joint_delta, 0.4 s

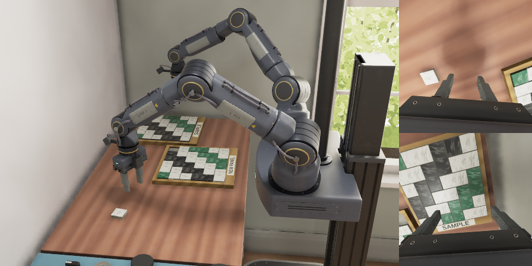R joints 30 41 9 72 -28 62 -2, 523 -448 111, 0 0 -100, -17 -99 0, 110. L joints -9 59 -3 70 -20 57 -10, 582 130 59, -3 0 -100, -49 -87 2, 51. Torso joints 528. Base. Camera 189 1340 864, 12 -89 -44, -99 -13 -2

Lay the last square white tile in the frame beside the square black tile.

L571501457463533482568500
